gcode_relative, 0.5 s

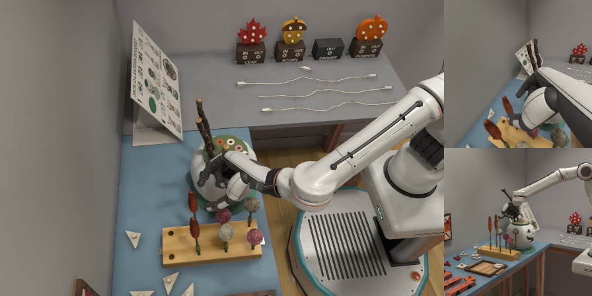R 740 109 263, 66 12 -74, 19 -98 1, 30, tips 21 30 177, 22 103 178, 9 62 105, -14 57 94, -30 55 84. Base. Camera 763 539 1057, -8 -58 -81, -100 9 3

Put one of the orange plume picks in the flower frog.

G91 G1 X1.4 Y1.2 Z-1.9 A0.1 B-0.4 C0.4 S30.3
